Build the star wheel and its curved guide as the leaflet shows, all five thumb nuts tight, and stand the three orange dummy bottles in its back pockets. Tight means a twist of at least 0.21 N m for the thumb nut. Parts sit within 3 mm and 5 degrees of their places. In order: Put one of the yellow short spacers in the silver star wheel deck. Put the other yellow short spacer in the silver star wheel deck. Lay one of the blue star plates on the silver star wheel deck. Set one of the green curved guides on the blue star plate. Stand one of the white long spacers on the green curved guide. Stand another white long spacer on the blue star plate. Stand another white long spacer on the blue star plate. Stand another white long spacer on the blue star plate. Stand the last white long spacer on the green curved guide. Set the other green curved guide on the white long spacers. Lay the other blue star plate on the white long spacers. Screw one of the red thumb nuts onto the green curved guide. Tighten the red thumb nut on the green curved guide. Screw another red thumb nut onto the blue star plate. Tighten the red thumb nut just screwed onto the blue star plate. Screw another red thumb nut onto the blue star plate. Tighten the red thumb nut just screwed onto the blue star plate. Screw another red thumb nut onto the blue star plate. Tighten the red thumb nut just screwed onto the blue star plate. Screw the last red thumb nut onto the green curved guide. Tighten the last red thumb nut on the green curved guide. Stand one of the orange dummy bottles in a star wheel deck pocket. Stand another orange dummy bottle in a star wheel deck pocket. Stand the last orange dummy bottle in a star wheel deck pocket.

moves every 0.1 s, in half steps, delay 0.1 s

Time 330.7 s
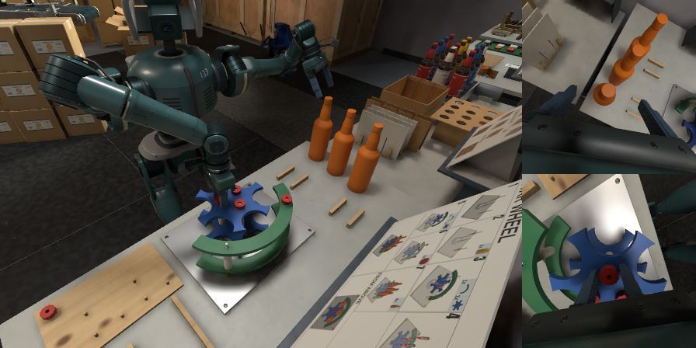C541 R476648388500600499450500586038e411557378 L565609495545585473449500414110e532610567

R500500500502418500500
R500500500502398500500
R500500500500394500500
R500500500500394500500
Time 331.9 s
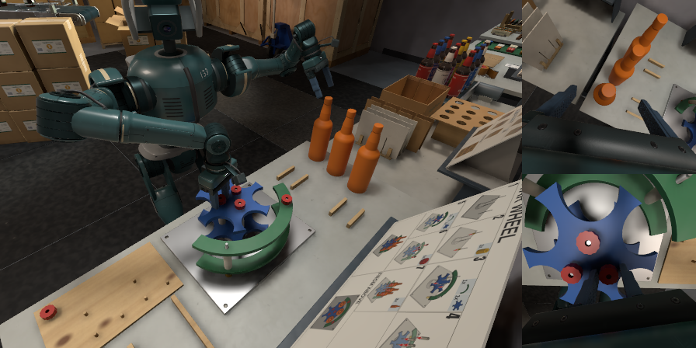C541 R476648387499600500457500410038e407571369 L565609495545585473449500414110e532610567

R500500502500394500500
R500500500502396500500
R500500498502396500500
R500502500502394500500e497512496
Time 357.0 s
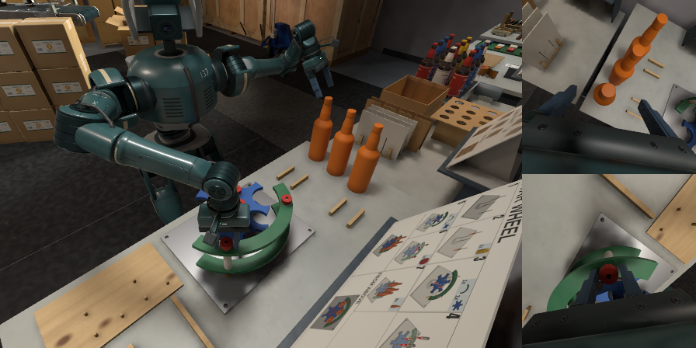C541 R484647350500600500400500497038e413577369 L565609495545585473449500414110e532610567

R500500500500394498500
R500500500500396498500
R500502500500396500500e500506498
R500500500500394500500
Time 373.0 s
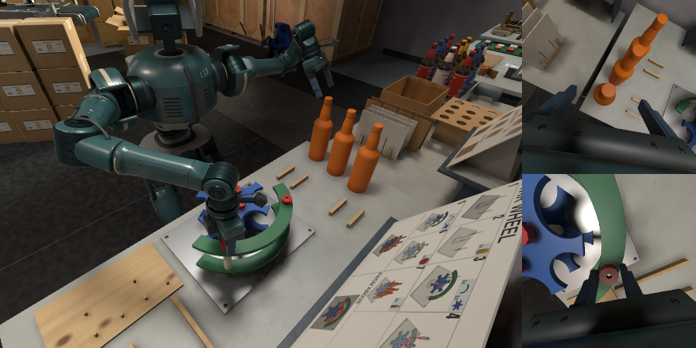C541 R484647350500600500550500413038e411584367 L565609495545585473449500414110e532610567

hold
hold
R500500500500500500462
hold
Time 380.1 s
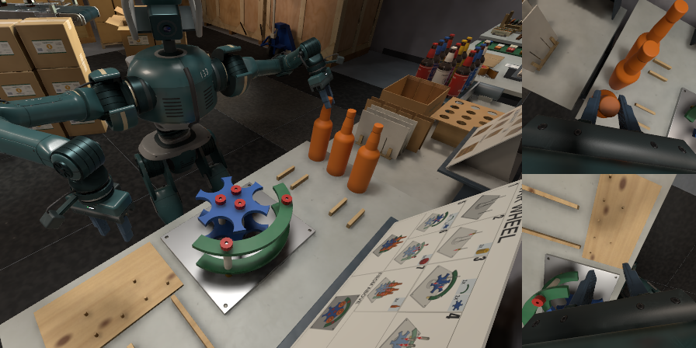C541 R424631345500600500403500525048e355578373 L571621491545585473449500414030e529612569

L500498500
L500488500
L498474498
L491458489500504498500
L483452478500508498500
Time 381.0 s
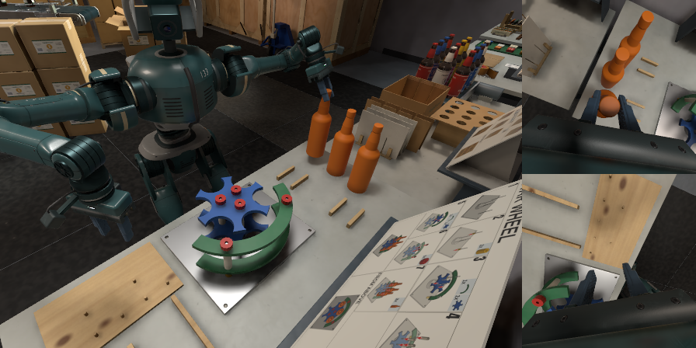C541 R424631345500600500403500525048e355578373 L565610483542585469441500419030e536603563

L440456418500524498500
L438456417500524498500e532426444
L438456415498524500500e524422443
L440456416498524498500
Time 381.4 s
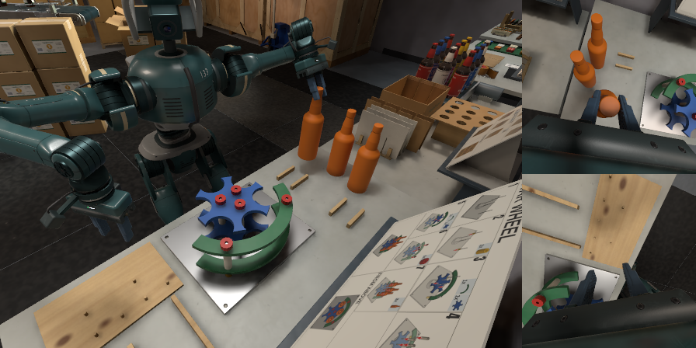C541 R424631345500600500403500525048e355578373 L553602465536585463428500431030e544589552

L438458415500526498500
L438460415500526498500
L438460415500524500500
L438460415498524500500e498440425
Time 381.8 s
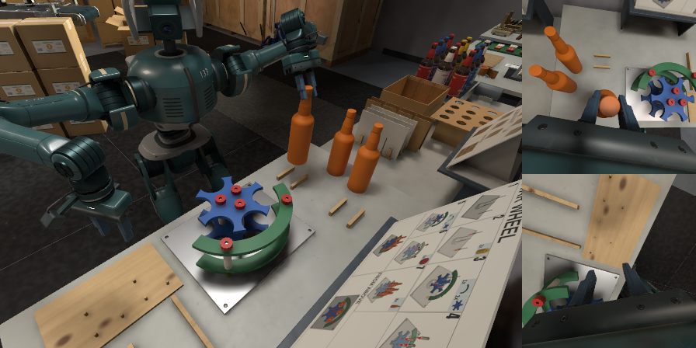C541 R424631345500600500403500525048e355578373 L541595449530586457417500444030e548573537

L436460415498524500500e492442424
L438462417498524498500e488448422
L438464415498526498500e485454417
L438464415498526498500e480460419
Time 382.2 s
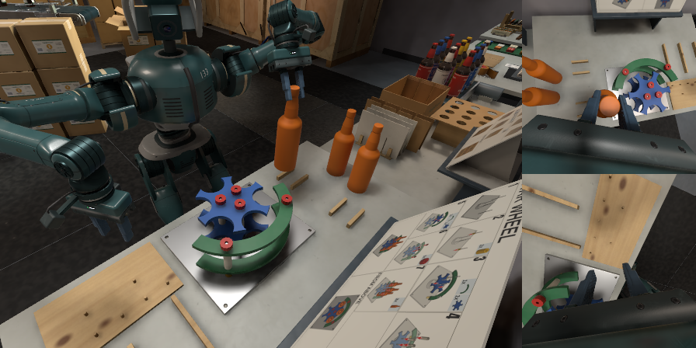C541 R424631345500600500403500525048e355578373 L526587429520586452408500461030e546561520

L436464415498524500500e477466416
L436466415500524500500e473472416
L436468415498524500500e468476417
L436470417498524500500e464480419
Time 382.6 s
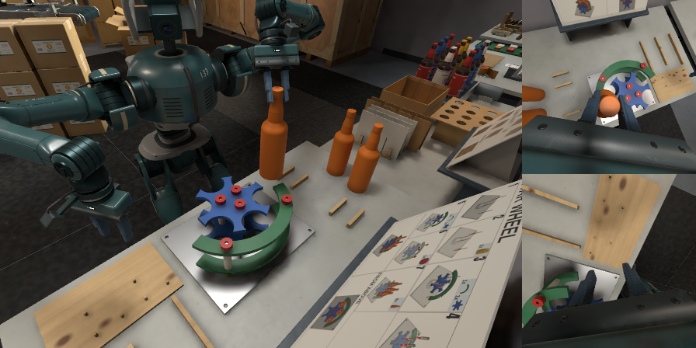C541 R424631345500600500403500525048e355578373 L512580410511586449402500479030e541553501

L436468415498524500500e458484418
L436472415500524500500e455490415
L436474415498524500500e450496417
L436476415498524500500e446500420
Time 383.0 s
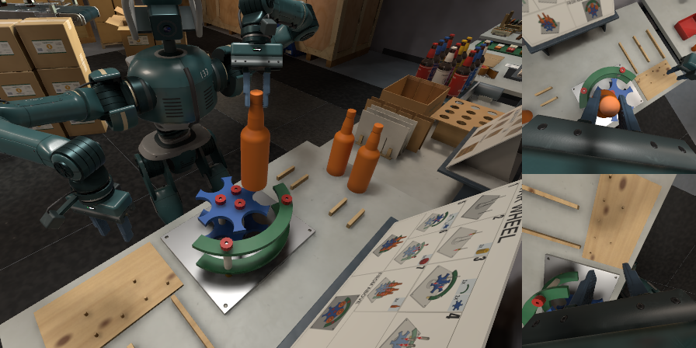C541 R424631345500600500403500525048e355578373 L500575394502586449400500495030e532550483

L438482419498524500500e442504422
L440488422498522500500e439508427
L449498431498520500500e442514436
L455504442498518500500e448518447
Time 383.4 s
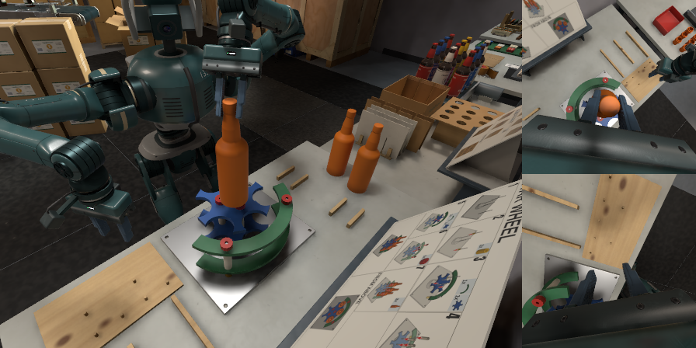C541 R424631344500600500403500525048e355577373 L484572373492586449401500515030e519551465

L469516460500514500500e467520461
L481522475500510500500e487516478
L493516489500506500500e497510492
Le500502500
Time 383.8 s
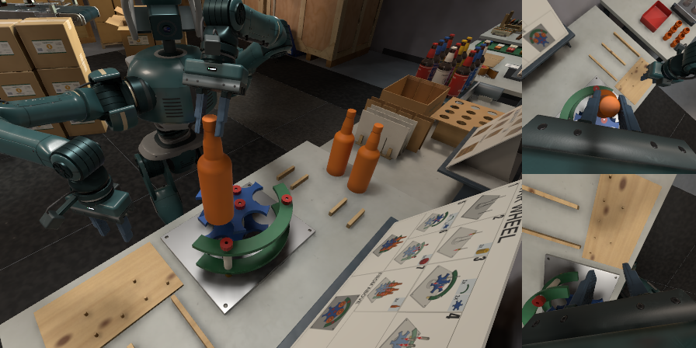C541 R424631344500600501403500525048e355578373 L477576364486585450403500526030e512555456

hold
L499494504
hold
hold
L501516504
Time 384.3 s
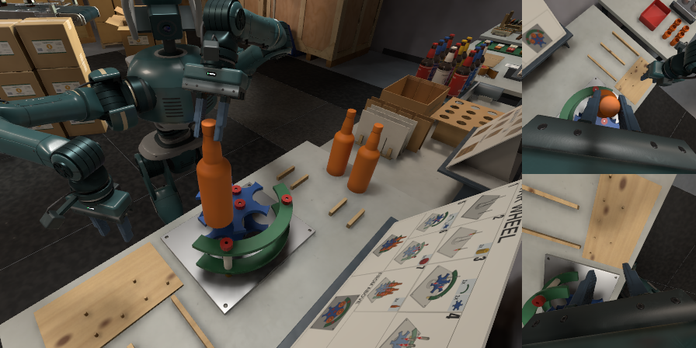C541 R424631344500600501403500525048e355577373 L476577363485585450404500527030e512556456

L501538504498500500500
L502542502
L502530502
L499524504
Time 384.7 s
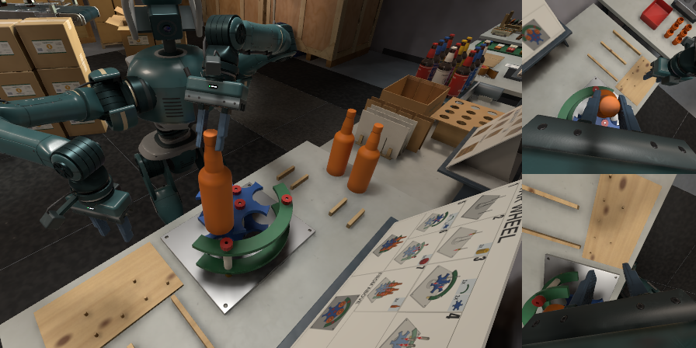C541 R424631344500600501403500525048e355578373 L477584363486585449404500527030e516558456

L499522504
L500510502
hold
L500494502
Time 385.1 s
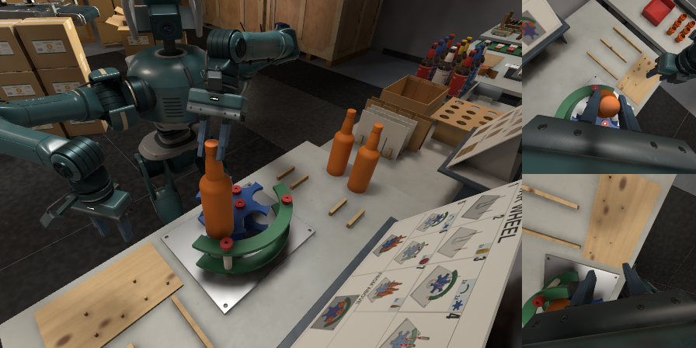C541 R424631344500600501403500525048e355578373 L476590363485585450404499527030e518560456

hold
L500500502
L500530502
L500564502
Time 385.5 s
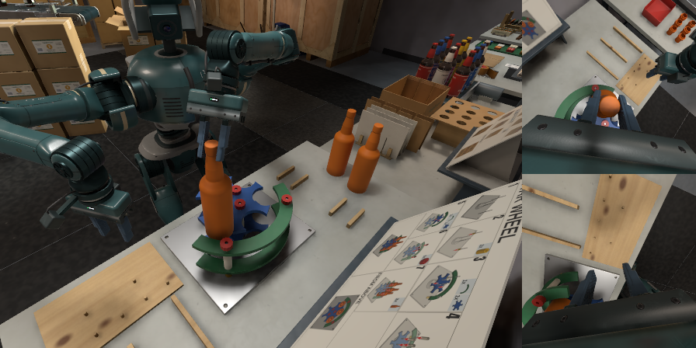C541 R424631344500600501403500525048e355578373 L476590363485585449404500527030e518560456

L502582502
L502580502
L501580504500500498500
L501574504e510522497
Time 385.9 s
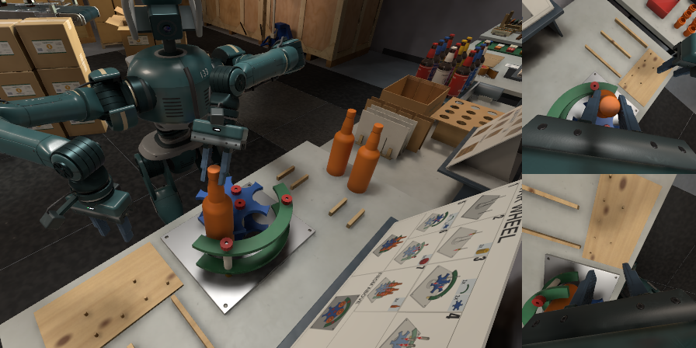C541 R424631344500600501403500525048e355578373 L476609363485585449404500527030e523566456

L502552502e504514497
L502524502e501506496
L502506502e498500498
L502502502e498500498
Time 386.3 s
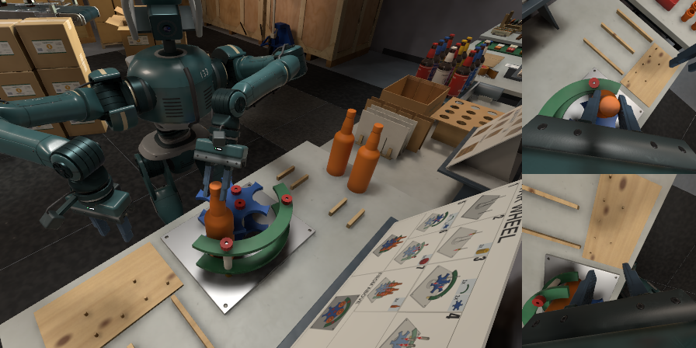C541 R424631344500600501403500525048e355578373 L476619363485585449404500527030e524570455

L502502502e498498500
Le498496500
hold
hold
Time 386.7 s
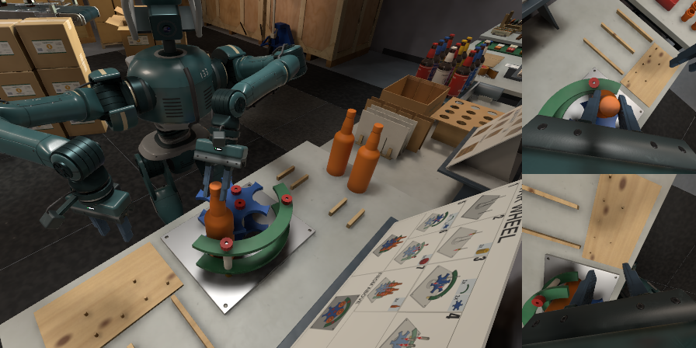C541 R424631345500600501403500525048e355578373 L476619363485585449404500527030e524570455

L500506500500500498530
hold
L500504500
hold
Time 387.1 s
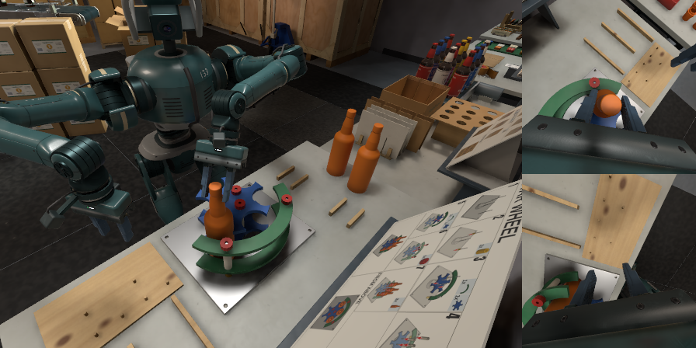C541 R424631345500600500403500525048e355578373 L476620363486585449404500527041e524570455

hold
hold
L502496502
L504476517
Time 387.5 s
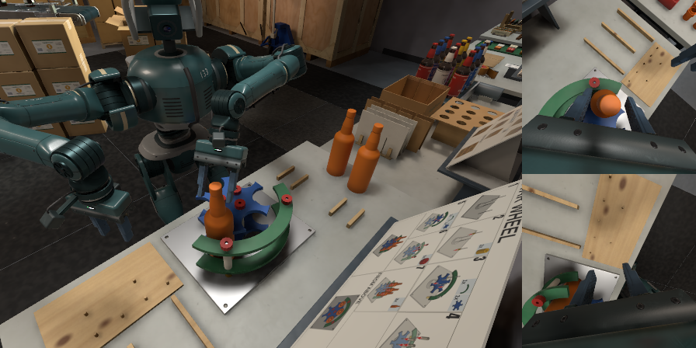C541 R424631345500600500403500525048e355578373 L476620363486585449404500527060e524570455

L510454532
L529448552502496500500
L550456567504492501500
L567472573504490501500
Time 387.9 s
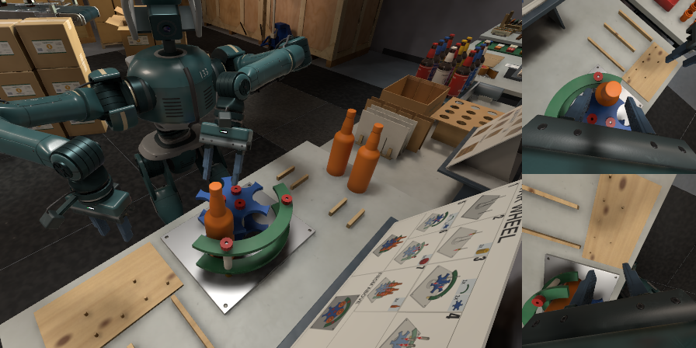C541 R424631345500600501403500525048e355578373 L481611372487585449403500525060e528566461

L573484576504490499500
L576492579504490499500
L576494579504488501500e545498585
L579494577506488501500e539500586
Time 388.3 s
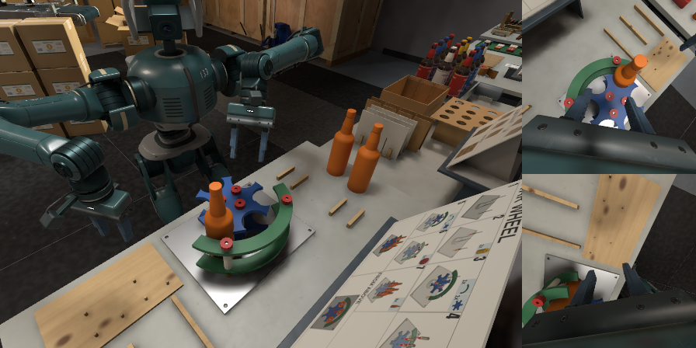C541 R424631345500600501403500525048e355578373 L497607388491586450402501518060e539564477

L579496577506490499500
L579498577506490499500
L578498579504488501500
L578498579504488501500
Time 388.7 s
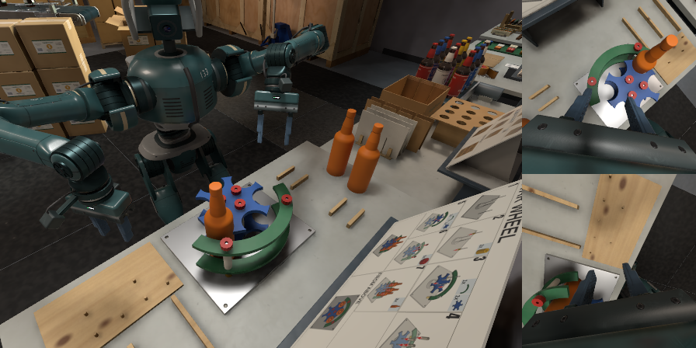C541 R424631345500600501403500525048e355578373 L511606402495588452401500511060e547565496

L579498577506488499500e515520585
L579498575506490499500e509520582
L579498577504490501500e506526581
L579500577504488501500
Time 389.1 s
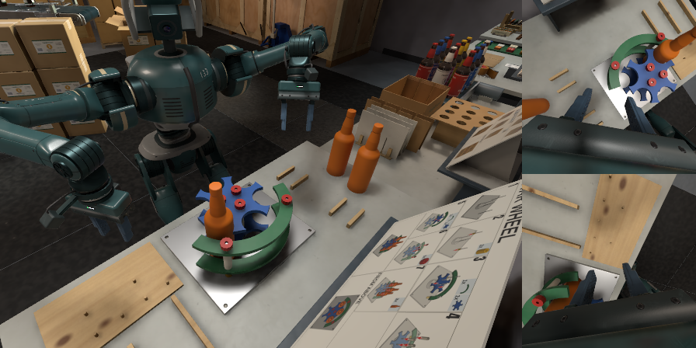C541 R424631345500600501403500525048e355578373 L528605419499589454400500502060e551570515

L577500577506488501500
L577500575506490499500
L577500575504490499500
L579502577504488501500
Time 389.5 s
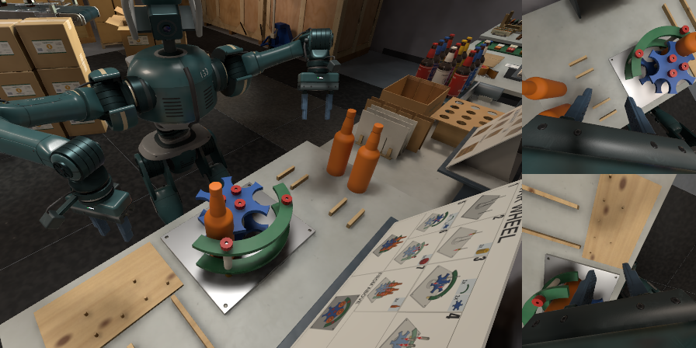C541 R424631345500600501403500525048e355578373 L547605437503590457400500494060e551578531

L579502577504488501500
L579502575504488501500
L579502575504488501500
L577504577506488501500
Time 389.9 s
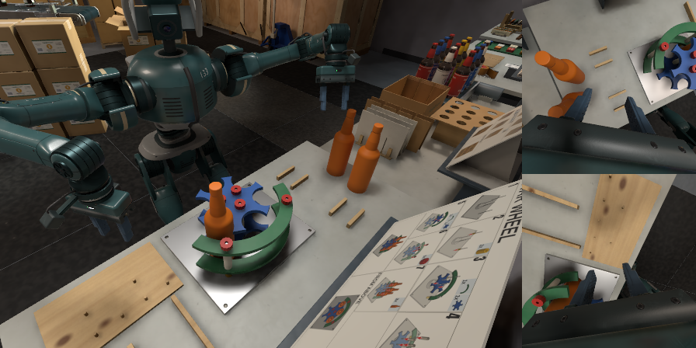C541 R424631345500600501403500525048e355578373 L565606454506591460401500485060e549585543

L575508576506490501500
L572512570504490499500
L561514558502490498500
L536510535502494500500
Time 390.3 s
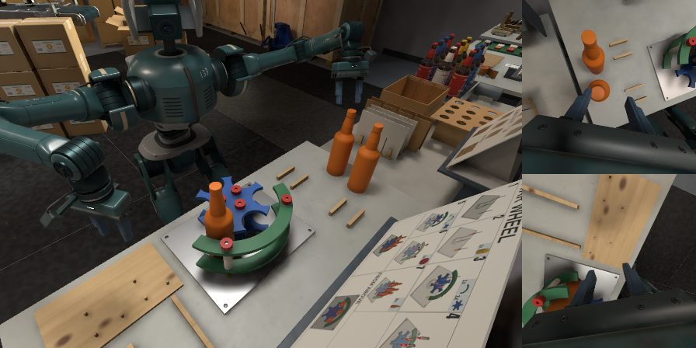C541 R424631345500600500403500525048e355578373 L580607469509593463403500477060e546590549

hold
hold
hold
hold
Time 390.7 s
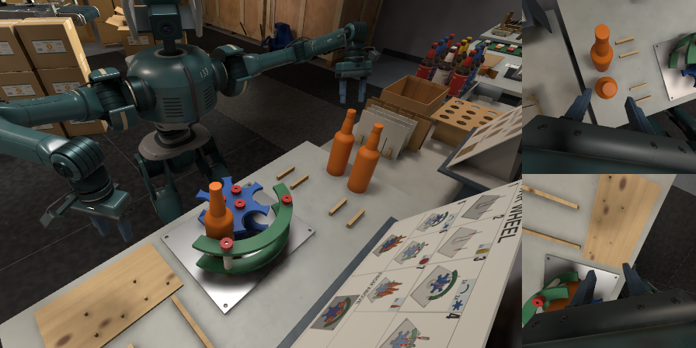C541 R424631345500600501403500525048e355578373 L583608472509593464403500476060e545591551

hold
L503520490
L505542480
L505556476
L505554478
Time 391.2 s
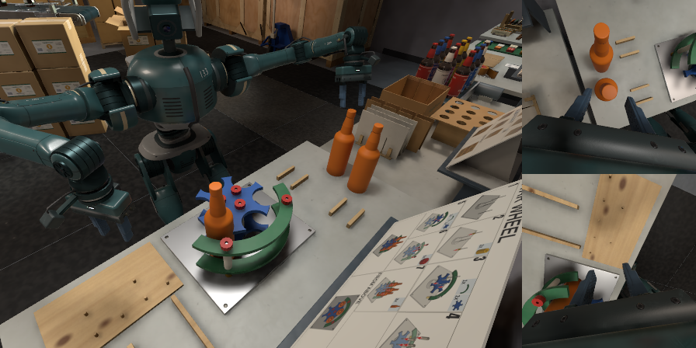C541 R424631345500600500403500525048e355578373 L584613470509593464403500476060e546592551

L504540486
L503524490
L501512496
L500504498
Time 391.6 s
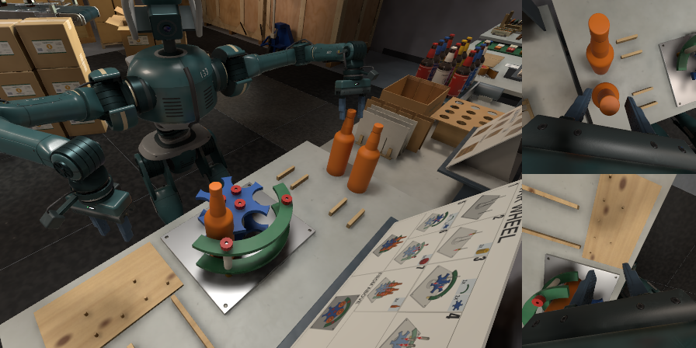C541 R424631345500600500403500525048e355578373 L585621467509593464403500476060e546593550

hold
hold
L500500500500500500460
L500500500500500500460
L500500500500500500460
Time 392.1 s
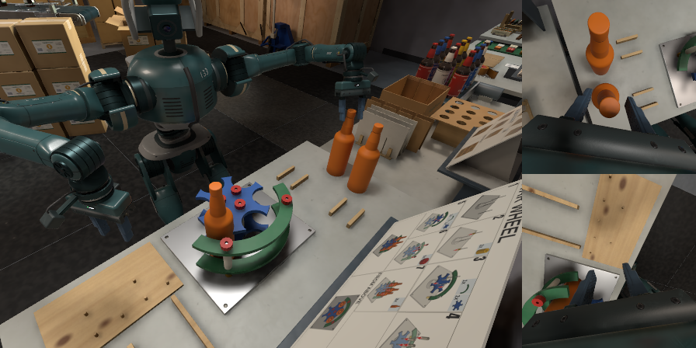C541 R424631345500600500403500525048e355578373 L585622466509593464403500476060e546593550

L500500500500500500460
L500500500500500500460
hold
hold
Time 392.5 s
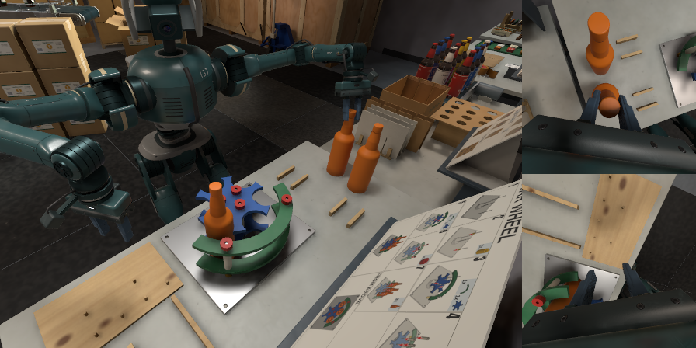C541 R424631345500600500403500525048e355578373 L585622466509593464403500476031e546593550

hold
L500492500
L500480500
L497464496
L488450486498502498500
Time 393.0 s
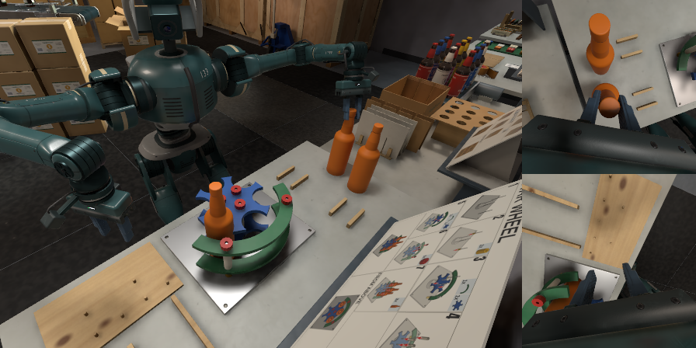C541 R424631345500600501403500525048e355578373 L585621467509593464403500475031e546593550

L475444475
L465446461500504500500
L455450446500506500500
L446450436
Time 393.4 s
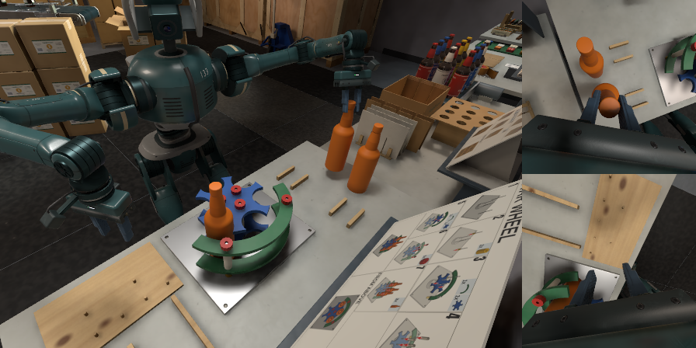C541 R424631345500600500403500525048e355578373 L580612461508593464403500477031e548589545

L438448431498504498500
L437448429498506498500e511458445
L437450427500506500500e508454441
L437450427500506500500e504454438
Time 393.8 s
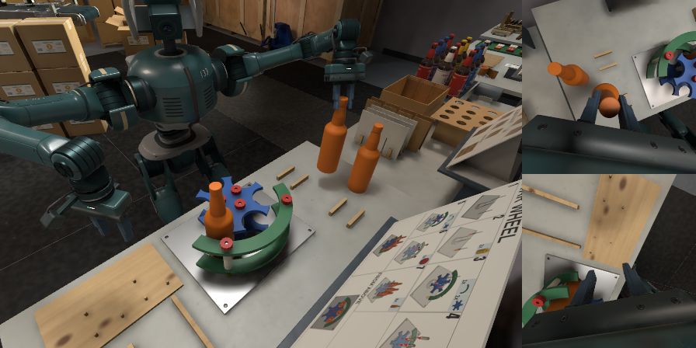C541 R424631345500600500403500525048e355577373 L566601445507593464402500482031e551582534

L435452427500506500500
L435452425498506498500
L435456425498506498500
L435456425500506500500
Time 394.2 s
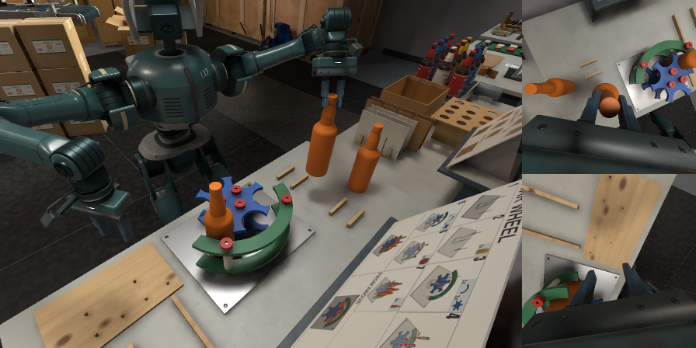C541 R424631345500600500403500525048e355578373 L552592429505593463401500486031e552573519

L435456427500506500500
L433458425498506498500e475458426
L433460425498506498500e469458425
L433460425498506500500e464462423
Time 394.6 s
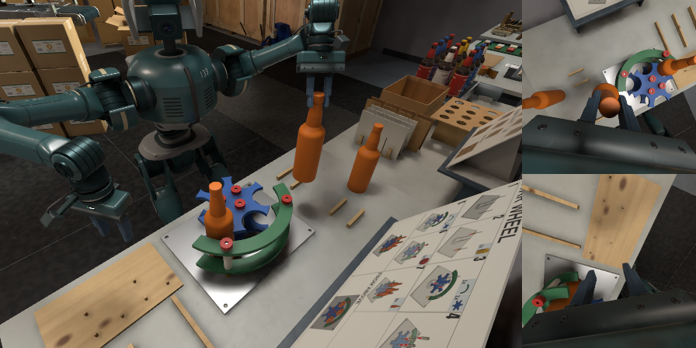C541 R424631344500600500403500525048e355577373 L538584412504593463400500490031e548564503

L435462425500506500500e458468422
L433464425500506500500e452470421
L433466425498506498500e448474423
L431468422498506498500e440480422
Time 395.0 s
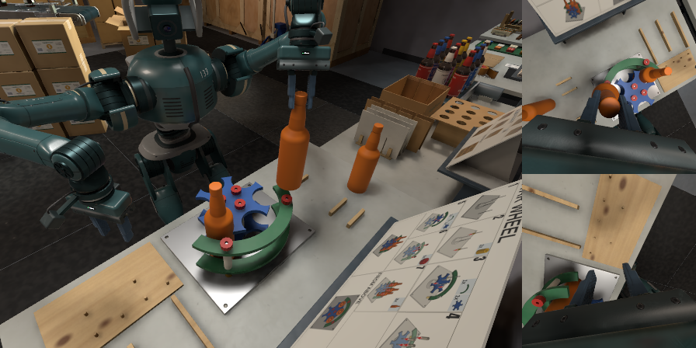C541 R424631344500600500403500525048e355577373 L524577396501593464400499495031e539557485

L433474423498504500500e433484423
L435480427498504500500e431488428
L442488434498504500500e434494435
L447498441500504500500e437500443
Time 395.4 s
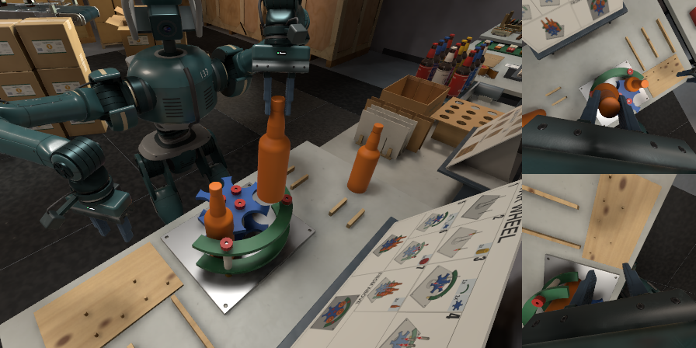C541 R424631344500600501403500525048e355578373 L509573379500593463400500499031e525554468

L460512454500504500500
L474524470498504498500
L488522486
L496508497
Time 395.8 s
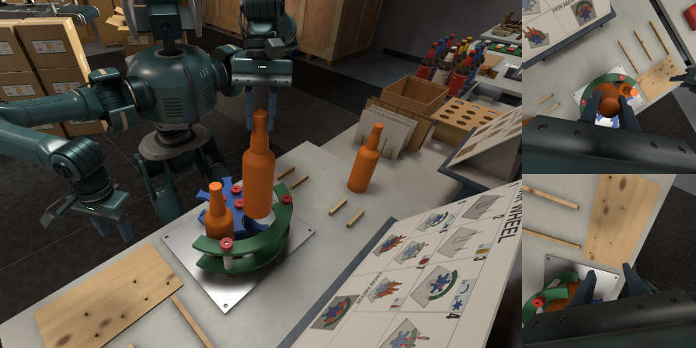C541 R424631344500600501403500525048e355577373 L502576370500593463400500501031e516555459

hold
hold
hold
L500516502502500502500
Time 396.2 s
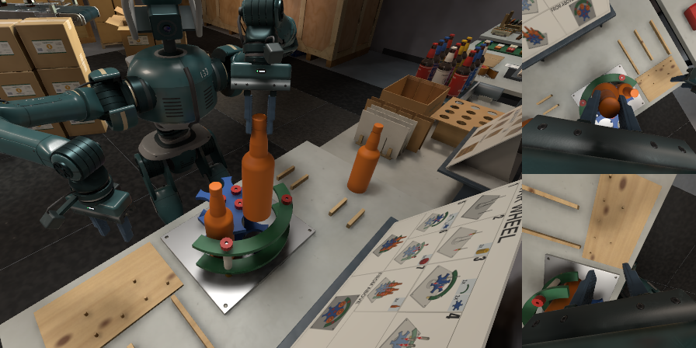C541 R424631344500600501403500525048e355577373 L501578370500593463400500501031e516555459

L498536502
L500540500502500500500
L500530502
L499524504
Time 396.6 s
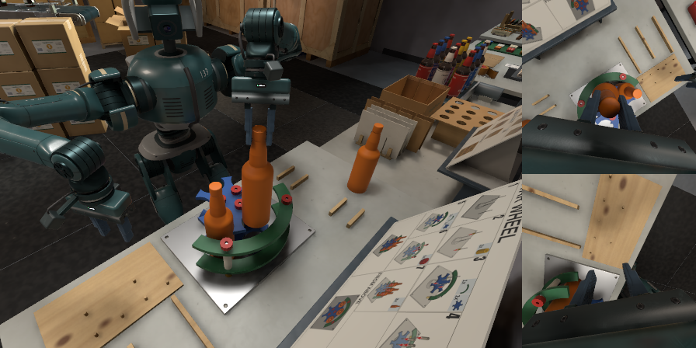C541 R424631344500600501403500525048e355578373 L501585370499593464400500501031e519558459

L499520504
L500510502
hold
hold
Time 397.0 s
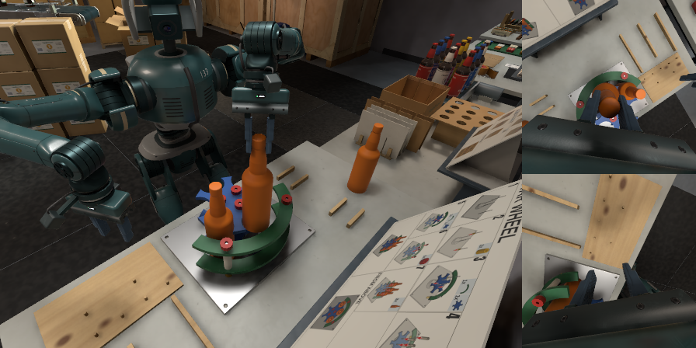C541 R424631344500600501403500525048e355578373 L501590370499593464400500501031e522560459

hold
L500494502
hold
L500512502
L500546502502500502500
L502574502
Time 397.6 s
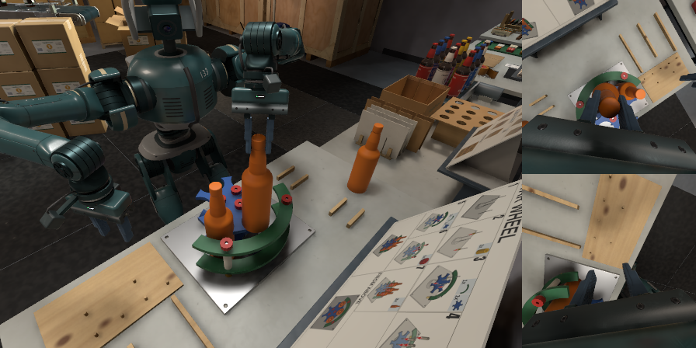C541 R424631344500600501403500525048e355577373 L501591370499593464400500501031e522560459

L500580502
L498580502
L498578502
L500564502
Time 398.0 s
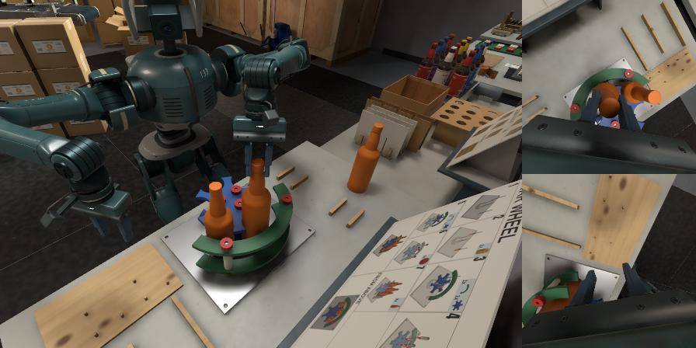C541 R424631344500600501403500525048e355578373 L501608370498593464400499501031e528568460

L497536504
L500512502
L498504502
L498502502
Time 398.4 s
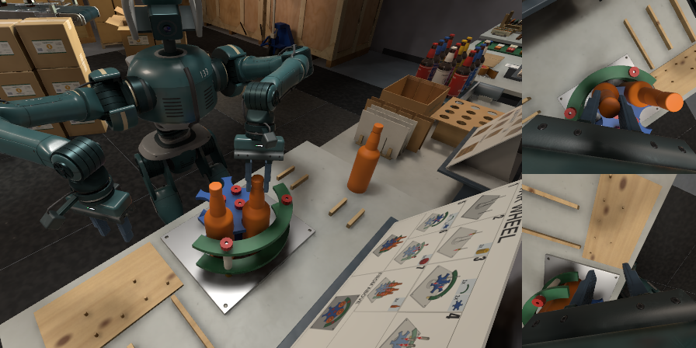C541 R424631344500600501403500525048e355578373 L501618370498593464400499501031e530572460

hold
hold
L500500502500500500529
hold
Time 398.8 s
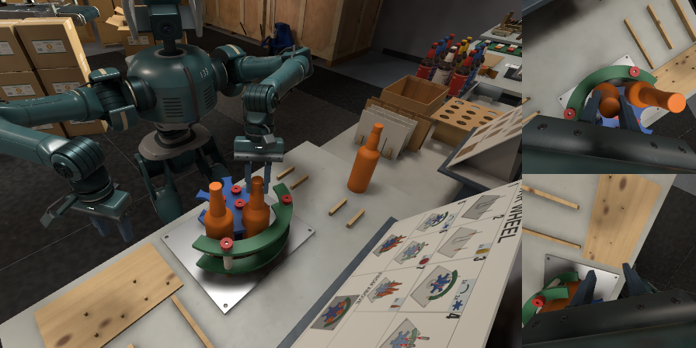C541 R424631344500600501403500525048e355578373 L501620370499593464400499501031e530572459

hold
hold
hold
hold
